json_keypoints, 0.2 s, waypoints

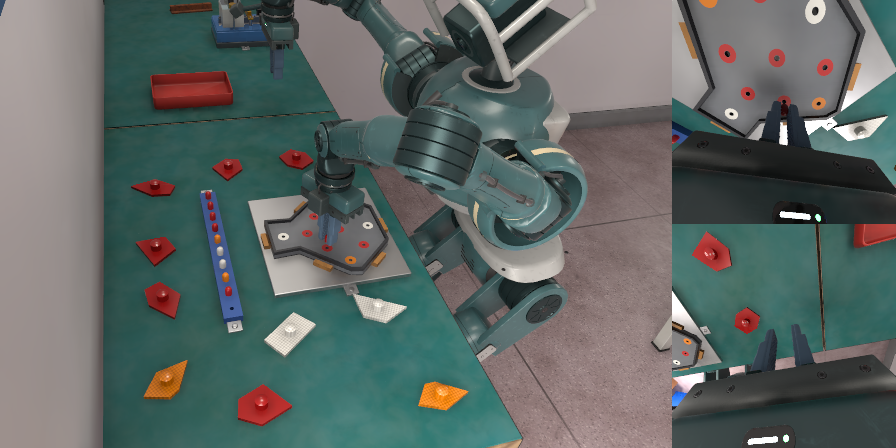R 329 -383 172, 0 0 -100, 1 -100 0, 22. L 320 51 53, 0 0 -100, -50 86 0, 11. Base. Camera 588 813 762, -26 -72 -64, -96 28 8
{"right": {"points": [328.7, -382.6, 292.4, 328.4, -362.1, 172.3, 328.8, -403.7, 172.4]}, "left": {"points": [319.5, 50.8, 172.7, 312.2, 64.4, 52.7, 327.6, 38.0, 52.6]}, "base": [0.0, 0.0, 0.000]}

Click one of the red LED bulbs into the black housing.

{"right": {"points": [328.9, -382.4, 292.4, 328.5, -361.9, 172.4, 328.9, -403.5, 172.5]}, "left": {"points": [319.3, 50.7, 168.1, 314.9, 59.8, 48.2, 324.9, 42.5, 48.1]}}
